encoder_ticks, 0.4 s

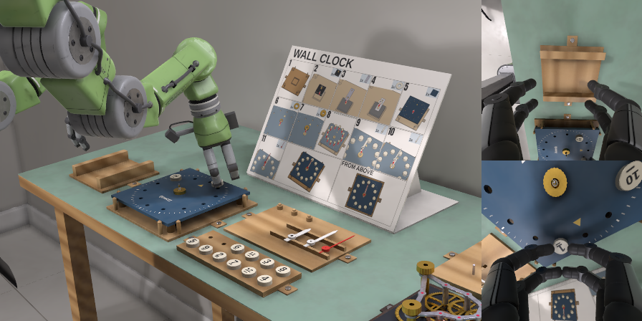R joints -28 14 17 65 135 110 114, 531 0 41, 16 -10 -98, 53 85 0, 17, tips 19 -17 132, 18 16 131, -18 7 128, -18 -7 128. L joints 17 4 4 107 115 153 -82, 426 306 93, 0 0 -100, 100 0 0, 80, tips 18 48 147, 18 -48 147, -18 -48 146, -18 48 146. Torso joints 820. Base. Camera -297 -1075 588, 59 73 -35, 76 -64 -6
1725,2207,2241,2790,3582,3305,3349,17,19,-17,132,18,16,131,-18,7,128,-18,-7,128,2244,2089,2092,3270,3360,3791,1119,80,18,48,147,18,-48,147,-18,-48,146,-18,48,146,820,0,0,2048

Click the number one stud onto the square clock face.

1724,2211,2234,2785,3589,3291,3356,2,19,-14,129,18,11,128,-18,10,129,-18,-10,129,2244,2089,2092,3270,3360,3791,1119,80,18,48,147,18,-48,147,-18,-48,146,-18,48,146,820,0,0,2048
